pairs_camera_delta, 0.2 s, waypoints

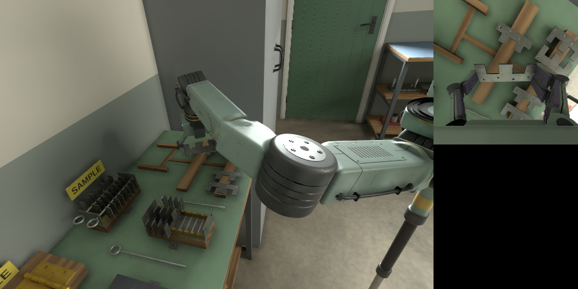R -57 13 778, 2 66 75, 97 -21 15, 99. Base. Camera 1356, -9 -84 -54

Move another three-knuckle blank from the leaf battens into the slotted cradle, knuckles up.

position x=-22 y=+65 z=-136 rotation rx=+25.1 ry=-37.3 rz=-4.1 grip=-12 | base forward=+0 left=-1 turn_left=+0.0
